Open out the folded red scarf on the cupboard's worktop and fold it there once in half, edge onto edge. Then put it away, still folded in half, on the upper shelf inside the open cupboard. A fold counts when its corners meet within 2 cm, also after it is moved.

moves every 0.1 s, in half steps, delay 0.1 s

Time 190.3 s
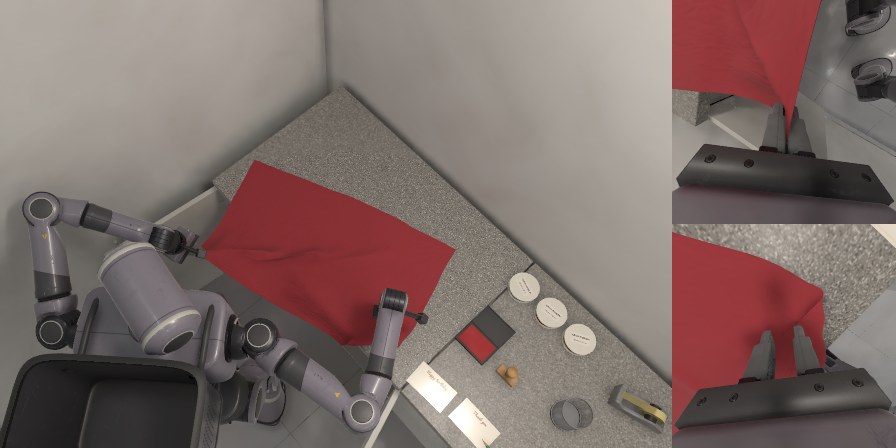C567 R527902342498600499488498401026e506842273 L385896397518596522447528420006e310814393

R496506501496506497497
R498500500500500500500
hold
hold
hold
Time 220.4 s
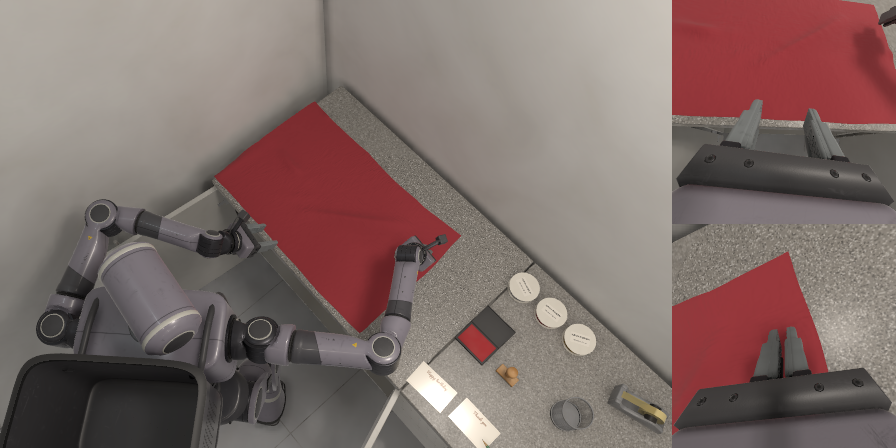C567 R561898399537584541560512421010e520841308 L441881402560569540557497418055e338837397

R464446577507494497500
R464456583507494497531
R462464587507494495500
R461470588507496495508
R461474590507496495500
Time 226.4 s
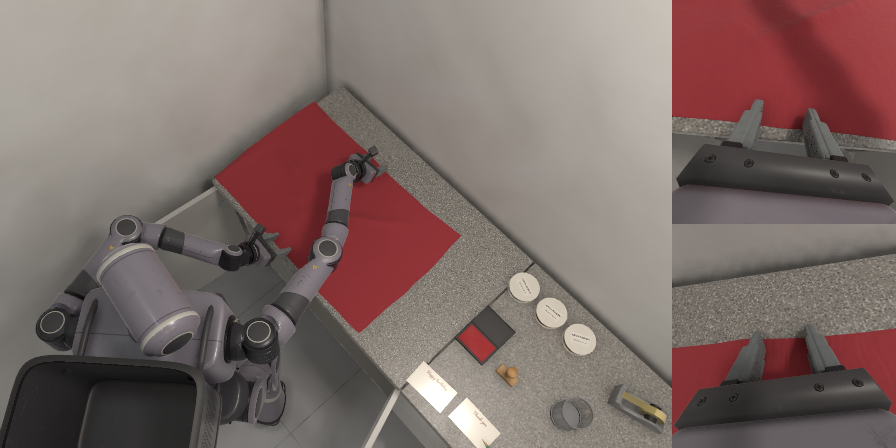C567 R527906479553564556572501430053e485860378 L448908407558567547563501422053e348854393

R503524496
R502524498496500501500 L500518502
hold
hold
hold
L500518502497498504500
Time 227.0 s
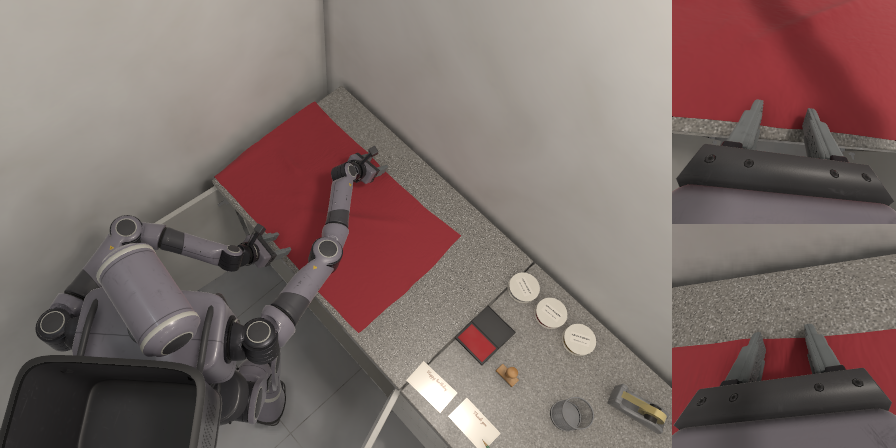C567 R527906479553564556572501431053e485860378 L448908407558567547563501422053e348854393

R503524496497500504490 L500518502497498504490
R502524498497500504490 L502518502497500504490
R504524499495500503490 L504518503497500504490
R502524498 L502516502
R503524496498500502490 L500516502497498504490
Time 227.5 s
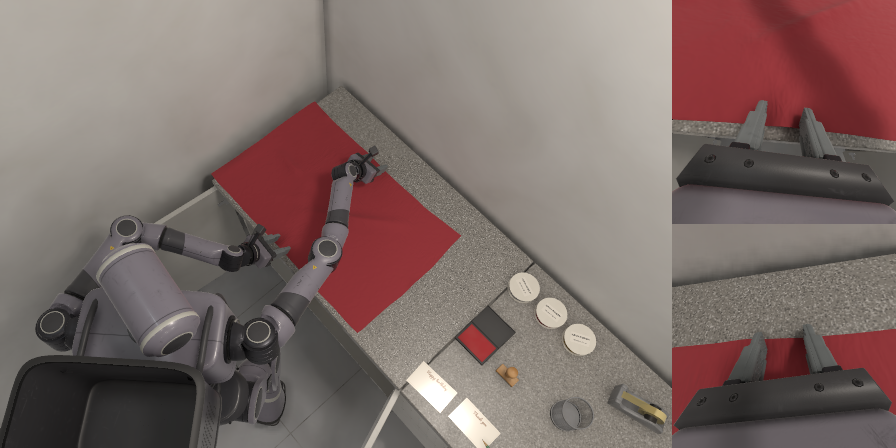C567 R527906479552565556572501431043e484860379 L449908407557567547563501422044e349854393

R502524498498500502490 L499518504497500504490
R502524498497500504490 L501518504497500504490
R500524498497500504490 L499518504497500504490
R501524496496500501490 L497516504497498504490
R500524498496500501490 L499518504498498502490
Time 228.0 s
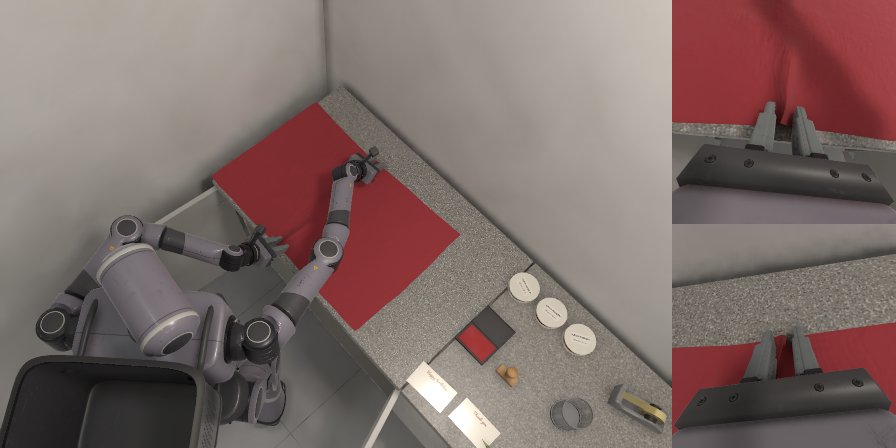C567 R527906478552564556572502431021e485860378 L449908407557567547563501422015e349854393

R502524500497500504490 L499518506500500502492
R500524498497500504492 L499516504499500504493
R501524496496500501494 L497518504497498504495
R501524496496500501495 L499518504497498504500
R502526498
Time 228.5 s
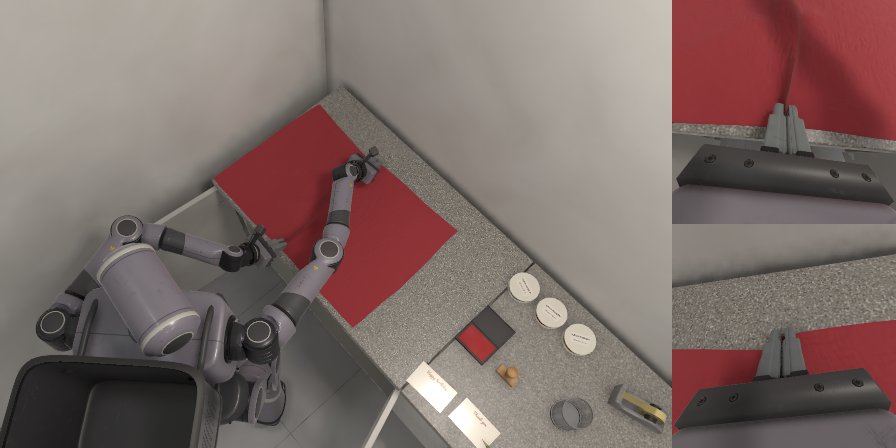C567 R527906479552564556572501431003e485860378 L449908407558567548563501422005e349855393

R502524498
R500524498 L497518504497500504500
hold
R502524498 L499518506
hold
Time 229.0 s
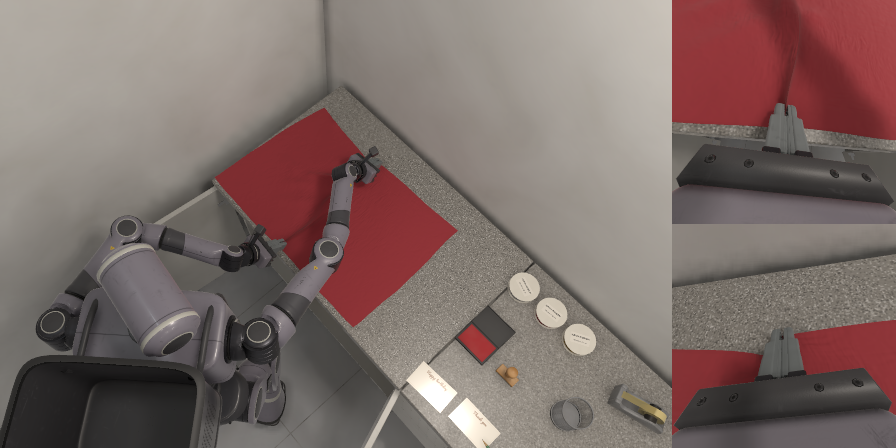C567 R527906479552564556572501431003e485860378 L449908407558567547563501422003e348854393

hold
R502504498 L499498506
R502484498 L499476504
R503464496 L502456502
R499450494 L499448496
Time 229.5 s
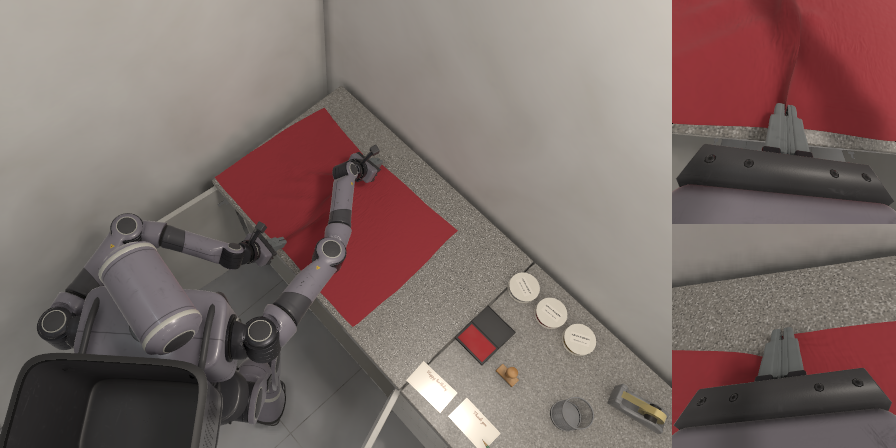C567 R527904478552566555572501431003e486859378 L449905407556568547563501423003e348853393

R499452494 L497450495
R501456494 L499452496
R499454492 L499452496
R498458487 L499456494e500470502
R499476492 L499472496e498476500
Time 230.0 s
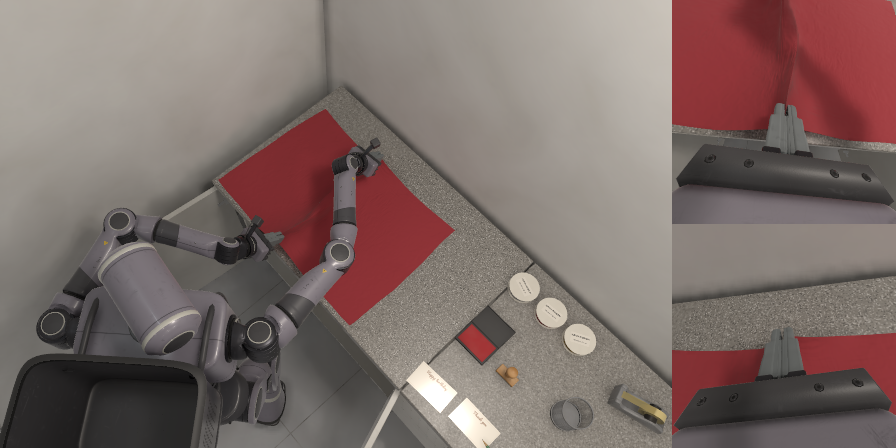C567 R527891476552566555572501431003e492854374 L448891406556568547563501423003e347846394

hold
hold
hold
R500500500
hold
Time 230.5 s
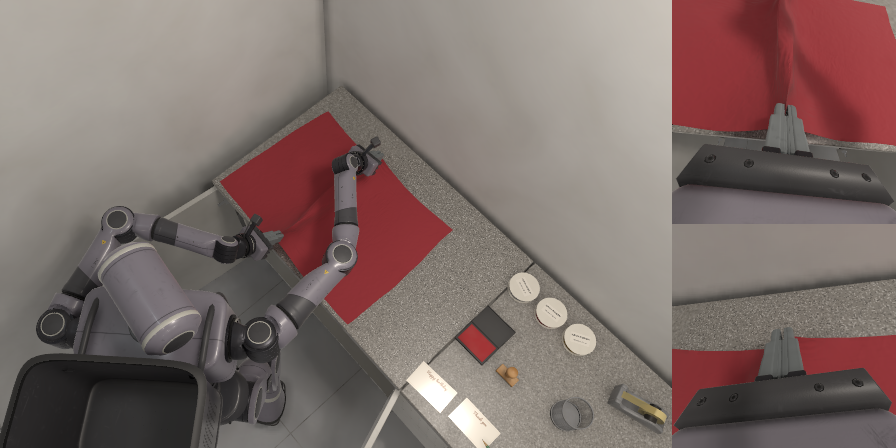C567 R527889475552566555572501431003e494853373 L448889406556568547563501423003e347842394

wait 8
R503516496 L500514500
R505532493 L500526500
R508540491 L500532500
R508538491 L500530500
R505536493 L500530500
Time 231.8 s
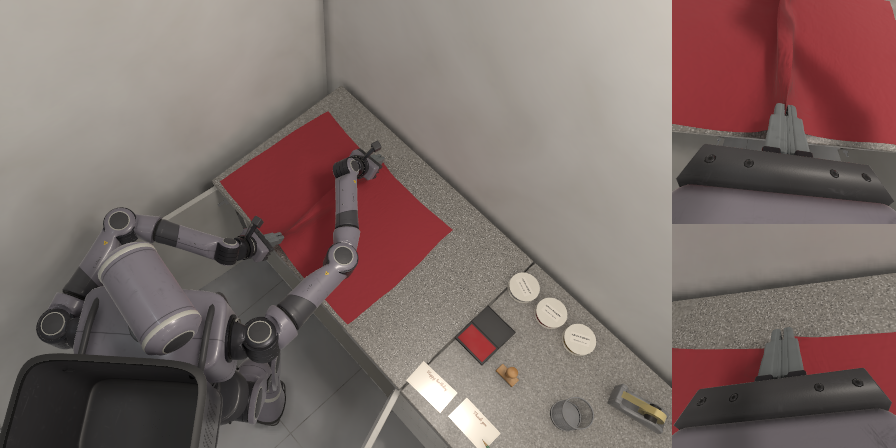C567 R528894474552566555572501431003e495856372 L448894406556568547563501423003e347845394

R505534493500500500527 L500528500
R505524495 L500518500
R503512496500500500540
R500506498500500500540
R500504500500500500540
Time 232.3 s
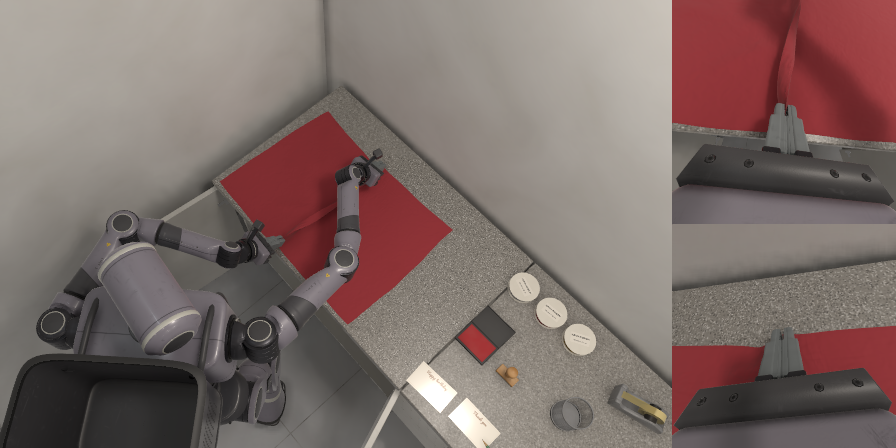C567 R529901473552565555572501431003e495859371 L448899406556568547563501423003e348849394

R502500500500500500530
R500498500
hold
R500496500
R501470492
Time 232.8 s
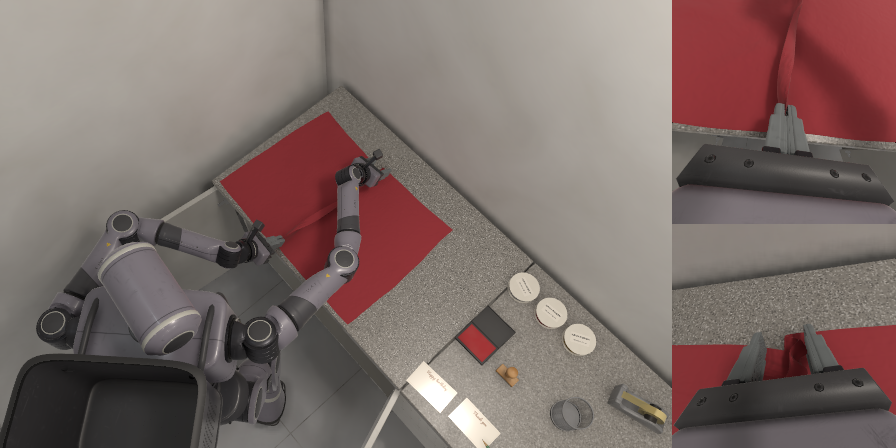C567 R529901473552566555572501431050e495859371 L448899406556568547563501423003e348849394

R503442484
R506430481
R505436483
R504462491
R500486498
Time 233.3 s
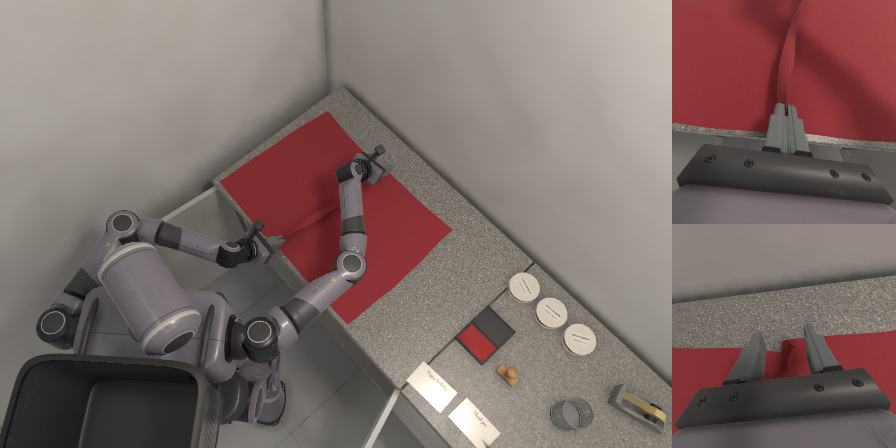C567 R530887469551565555572501431050e501853366 L448899406556568547563501423003e348849394

R500500500
hold
R505502495500500502479
R526510470499502506500
R549522444498504512460
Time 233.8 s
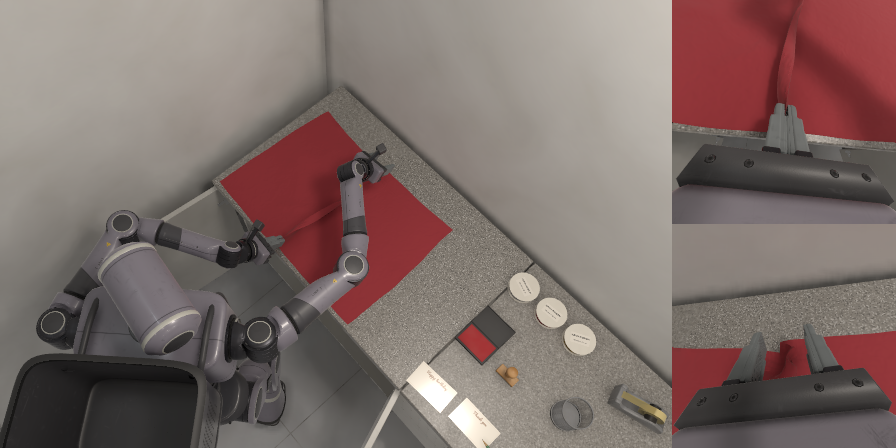C567 R531887468551566555572502431050e501853366 L448899406556568547563501423003e348849394

R557536431497504514460e543498443
R552546436496502511482
R544554449
R534556461500500502500
R523550474
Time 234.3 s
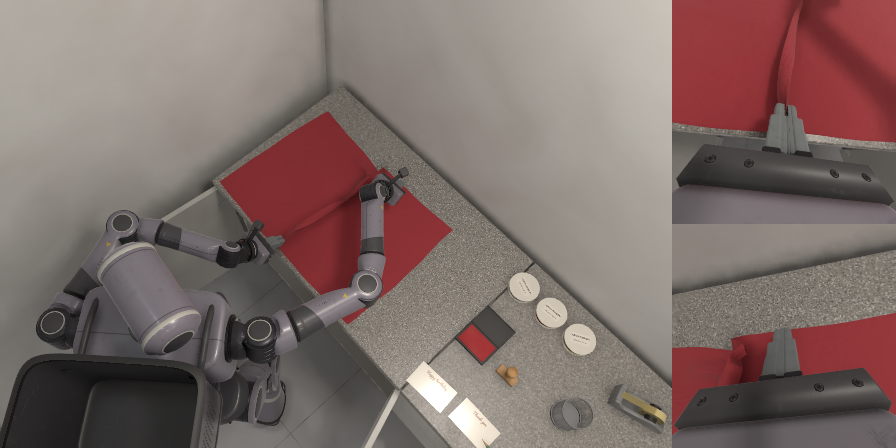C567 R544898452546572552570506429000e510854353 L448899406556568547563501423003e348848394

R513540484
R508524491
hold
hold
hold
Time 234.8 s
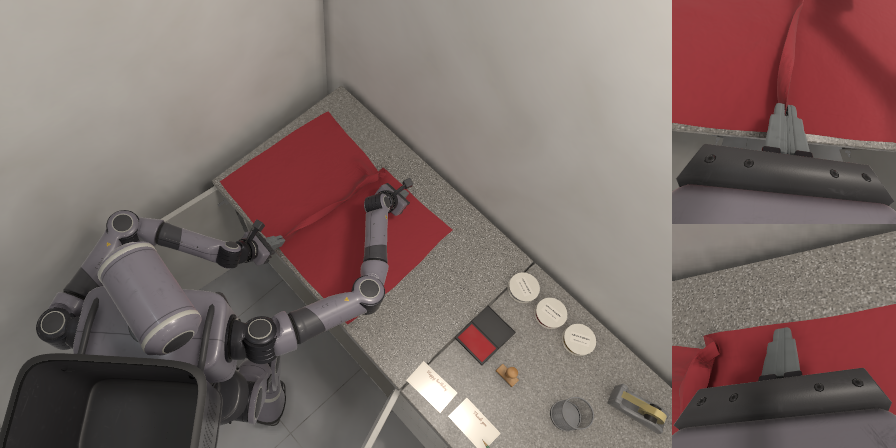C567 R547905449546571553570507429000e512857349 L448899406556568547563501423003e348848394

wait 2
R500502500
R500504500
R500504500
R500504500
R500506500
hold
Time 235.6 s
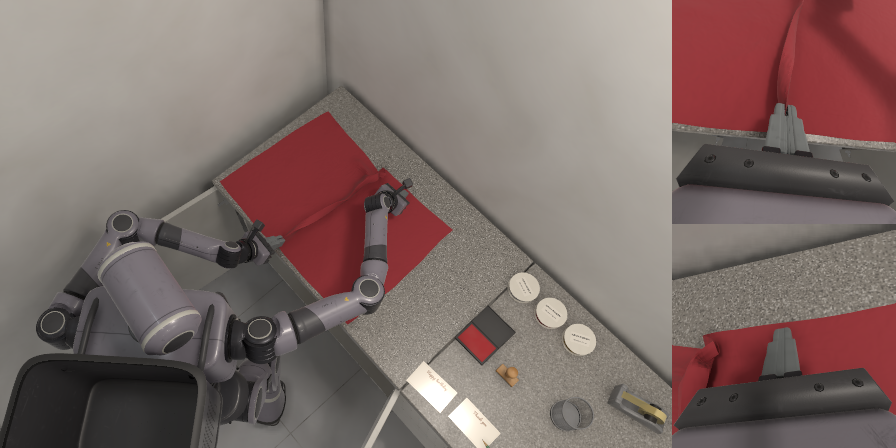C567 R547906449546571553570507429000e512857349 L448899406556568547563501423003e348848394

hold
R500504500
hold
hold
R500506500
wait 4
R506504491500502502500
R517506473499504504500
R528506460497504504500
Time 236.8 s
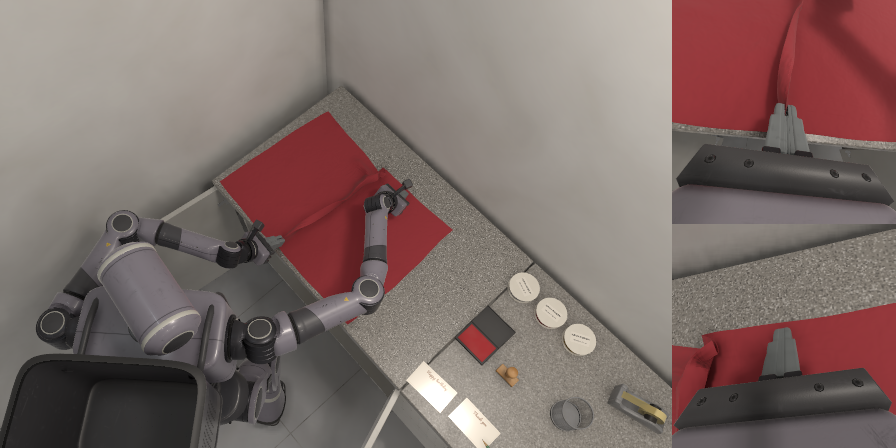C567 R548906448546571553570507429000e513857347 L448899406556568547563501423003e348848394

R533506455497506504500
R530504457
R531504455500506502500
R531506455500506502500
R533506455497506504500
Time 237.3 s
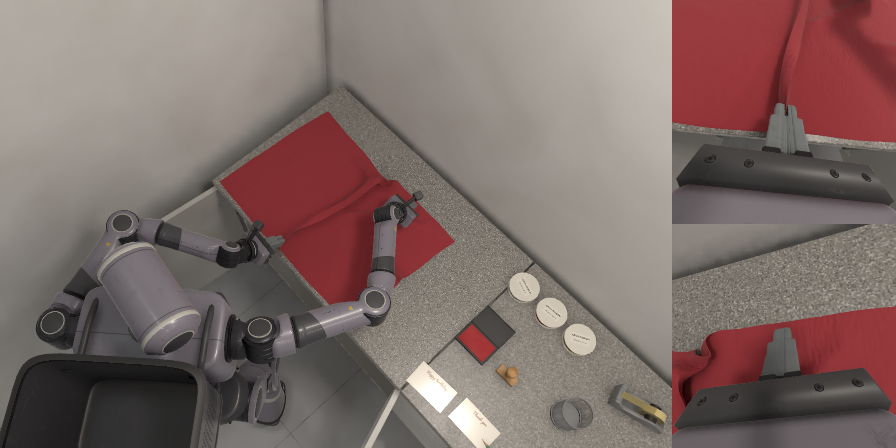C567 R555906438547573551567508426000e516855340 L448899406556568547563501423003e348848394

R532504457497506504500
R533506455497506504500
R531506455499506504500
R531506455500506502500
R525506466498504502500
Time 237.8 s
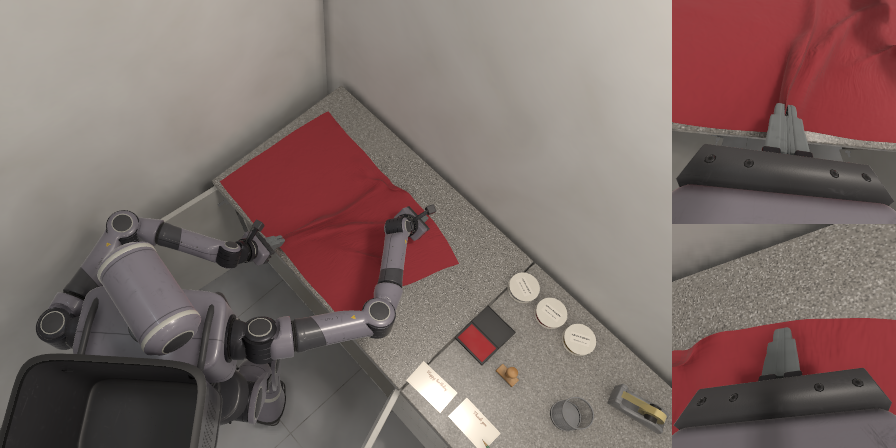C567 R562907426547574548563510423000e518852332 L448899406556568547563501423003e348848394

R513506482
hold
hold
hold
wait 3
R488468512498502500517
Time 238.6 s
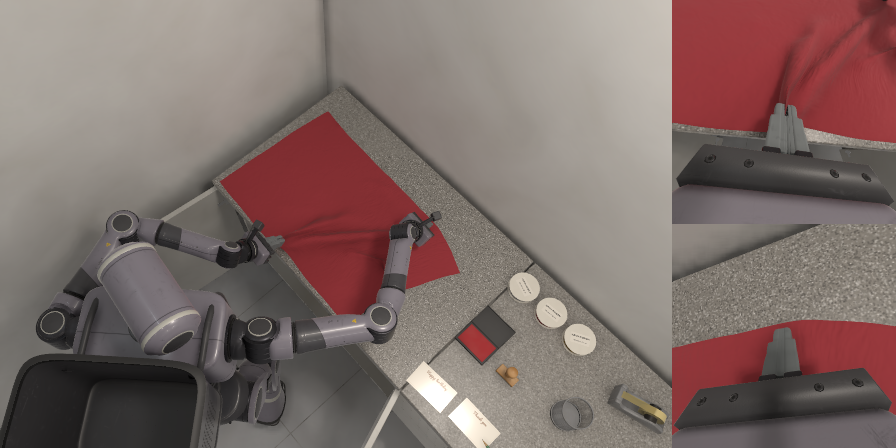C567 R565907422547575547561510422000e519851329 L448899406556568547563501422003e348849394

R471440527498502498532
R455440555499500496500
R450464572495498493540
R446484582495498493540
R444494581495498493532
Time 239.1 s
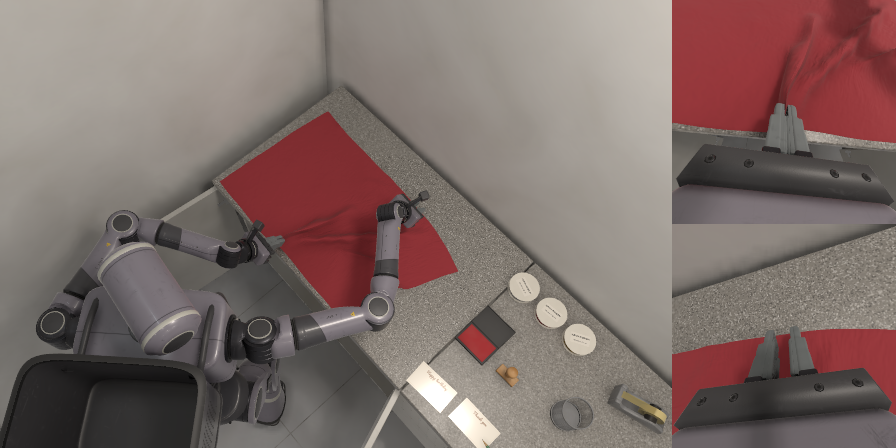C567 R555896435550574545562506422033e517852337 L448899406556568547563501423003e348848394

R441506579495500493500
R442518575495500493504
R450524562497498495500
R461524548499498496500
R479514527
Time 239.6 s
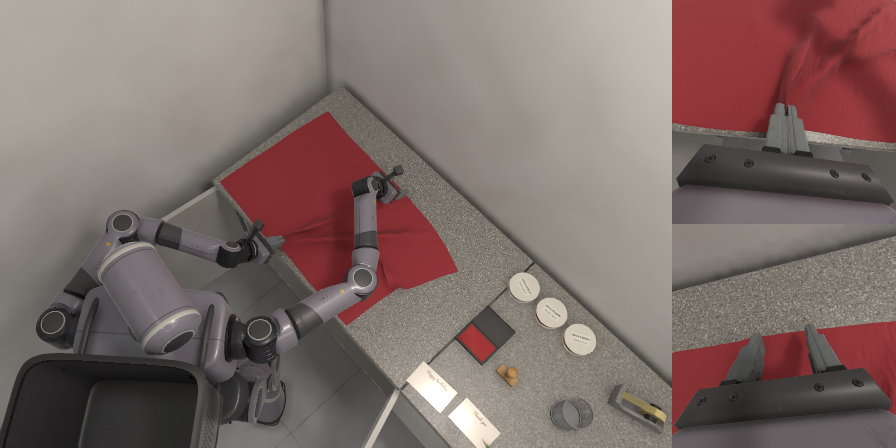C567 R540900455553573542563499422054e505857360 L448899406556568547563501423003e348848394

hold
R500500500500500500500
hold
R500504502
R499516504
R499528504500498502500
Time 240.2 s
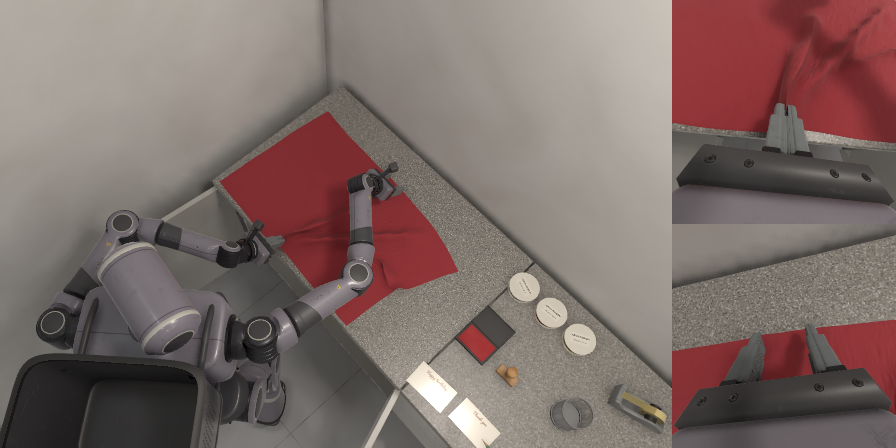C567 R539901456554573542563499422054e504858361 L448899406556568547563501423003e348848394

R500522502
R500510500
hold
hold
hold
R500504500
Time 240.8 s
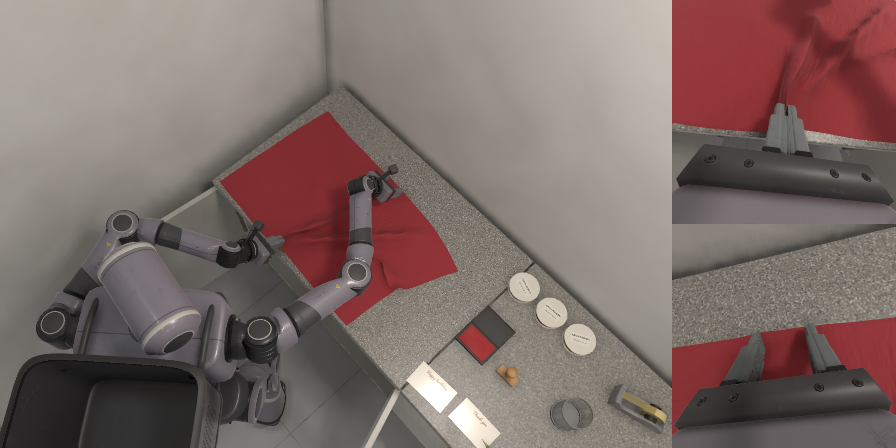C567 R539905457553573543563499423054e503859362 L448899406556568547563501423003e348848394

R500510500
R500514500
R500514500
R500516500
R500518500
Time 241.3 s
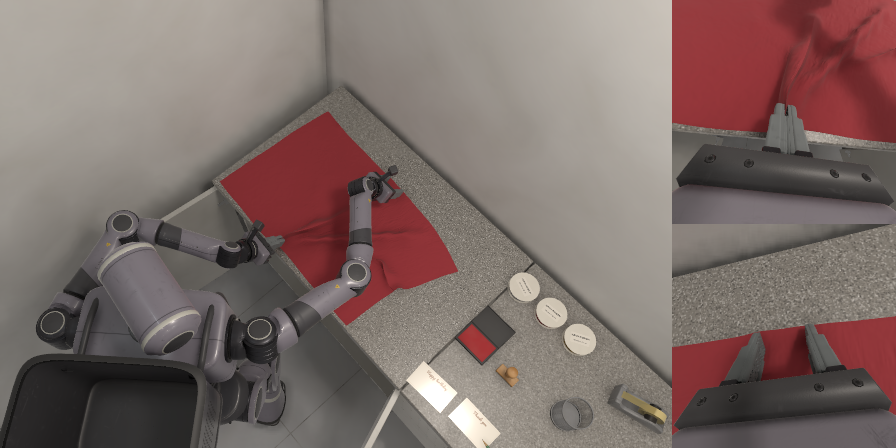C567 R539906457553573543563500423054e503860362 L448899406556568547563501423003e348848394

hold
hold
hold
R500520500498498502500
R500520500500496502500
hold
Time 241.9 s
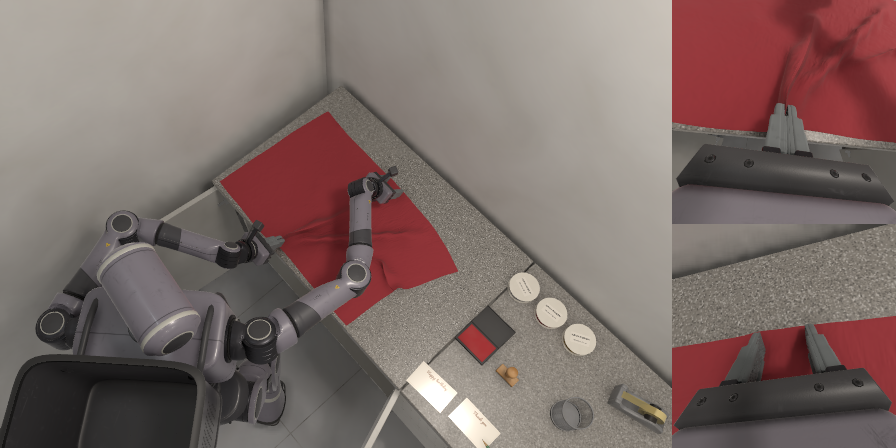C567 R539906457552573544564501423054e503860361 L448899406556568547563501423003e348849394

hold
hold
R500520498496500501500
hold
hold
R500520498496500501500
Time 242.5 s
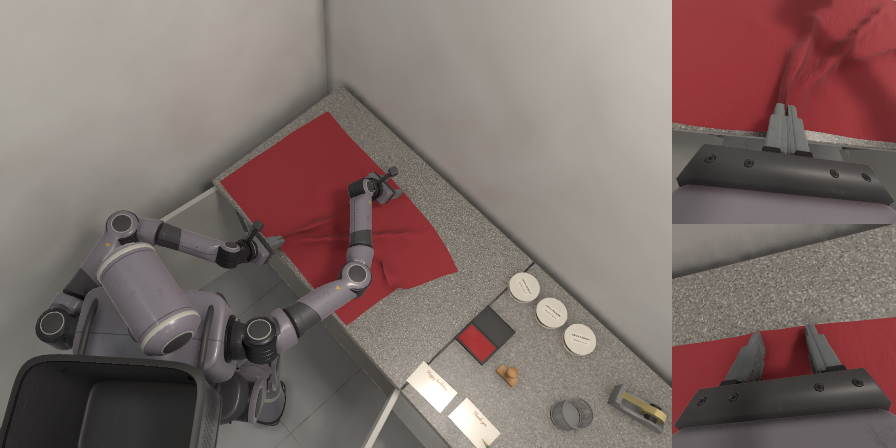C567 R539906457552572545564501423054e504860361 L448899406556568547563501423003e348849394

hold
hold
hold
R500522498
R500522498498500502500
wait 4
R500520498
R500520500496500501490
R502520500
R502520500496500501490
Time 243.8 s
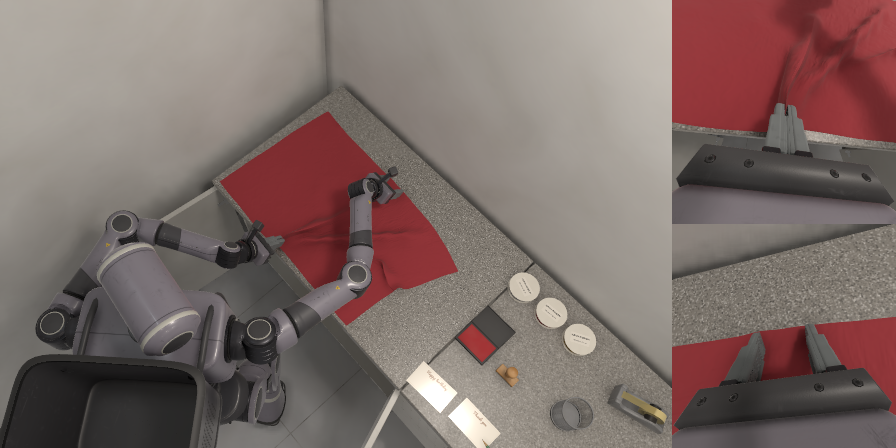C567 R539906457553572545564501423054e503860361 L448899406556568547563501423003e348848394

hold
R500522498
R502522498496500501490
R502520498496500501490 L502502500
R501522496496500501490
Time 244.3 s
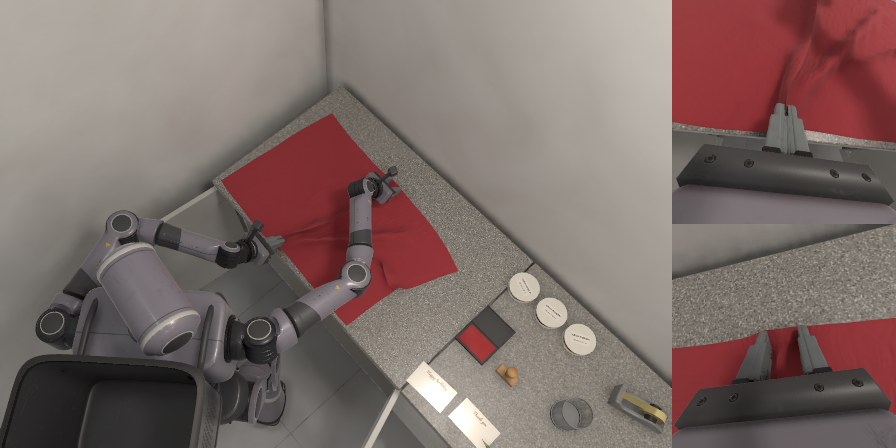C567 R539906457552572545564501423036e503860361 L448899406556568547563501423003e348848394

R501522496496500501490
R505522497496500501490
R505522497496500501490
R501520496496500501490
R501522496496500501490
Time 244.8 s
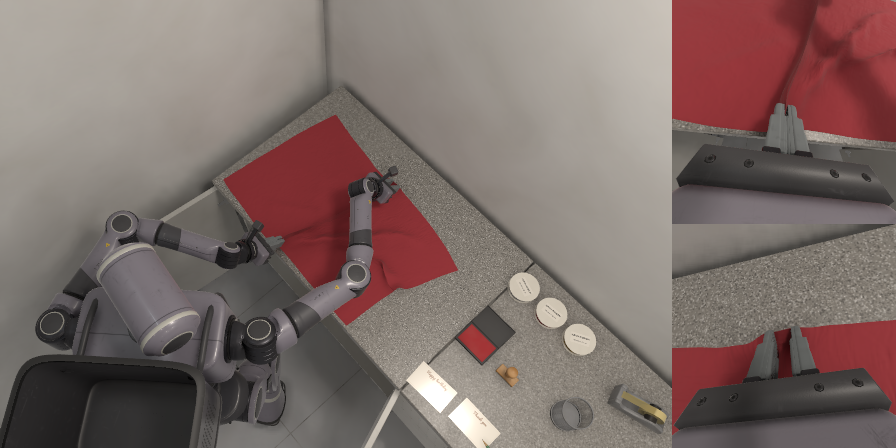C567 R539906457552572545564501424020e503860361 L448899405556568547563501423003e348849394

R502522498498500502492
R502522498498500502492
R501522496496500501492
hold
R502522498 L502502502
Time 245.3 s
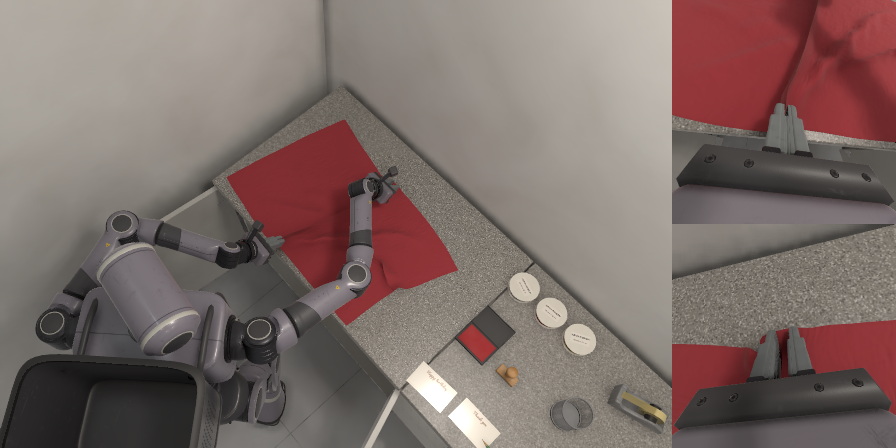C567 R539906457552572545565501424015e503860361 L448899405556568547563501423003e348849394

hold
hold
R509468496496500501510
R519438483
R537442454499502506510
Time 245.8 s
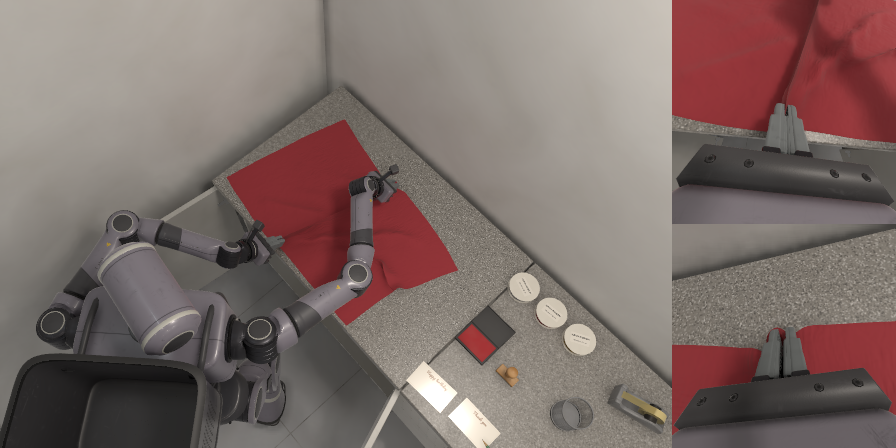C567 R540902457552573544565500424006e504859361 L448899406556568547563501423003e348849394

R547474423496504509507
R554494406494506513500
R550500403493506515484
R550500403493506517500
R552506406491504517500
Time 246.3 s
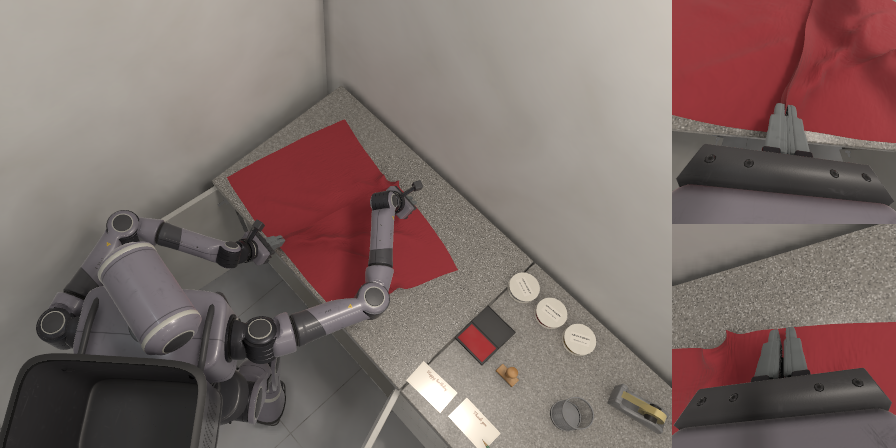C567 R553897435546580539561504421008e514854344 L448899406556568547563501423003e348848394

R551520408491504515500
R550528414491506515492
R544530427492506513500
R535530441494504511500
R520520467
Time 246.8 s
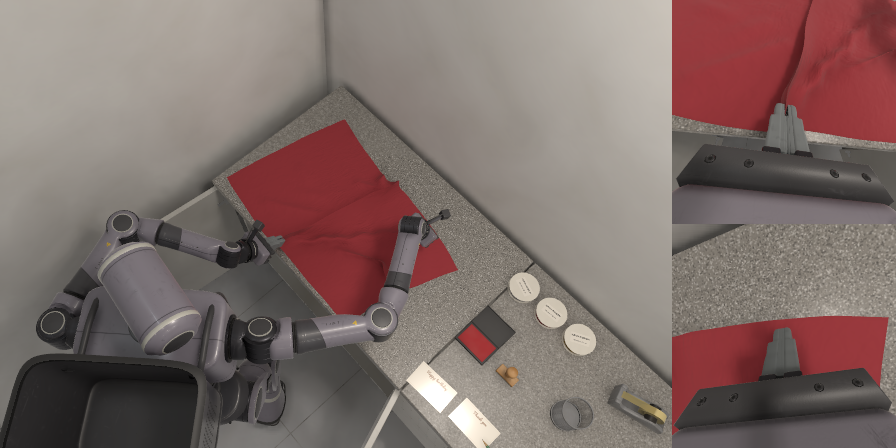C567 R565903412536588531557506418000e519850329 L448899406556568547563501423003e348849394

R508506487
hold
hold
hold
R487472526498500500513
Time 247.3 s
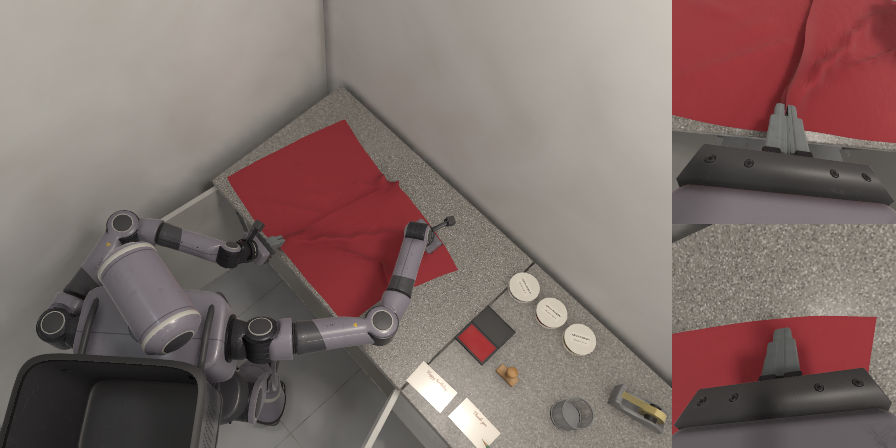C567 R567905409535589530556506418000e519849327 L448899406556568547563501423003e348849394

R472446554500500500520
R460456574503500494500
R458482584508500489527
R453496591511498484500e484508556
R453498591512496480506e480510551
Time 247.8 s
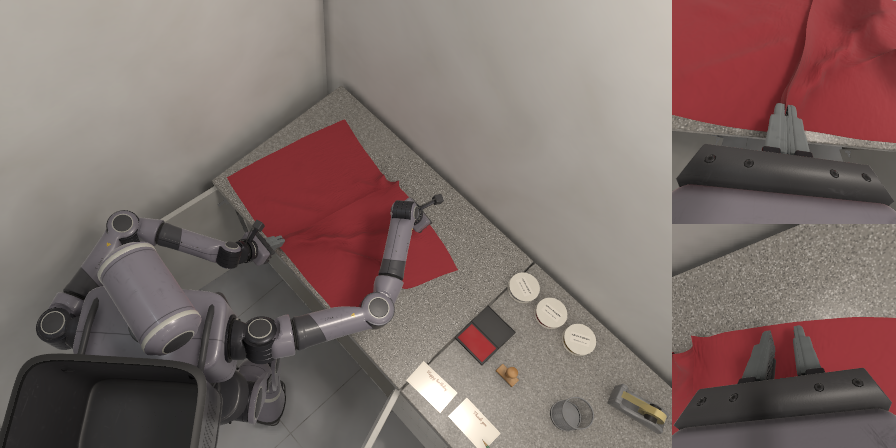C567 R557896429540585534557505418027e516852340 L448899406556568547563501423003e348849394

R451498589512496480500
R452504587511498484504
R452510583509500485500
R454514575506500487503
R460518564504498491500
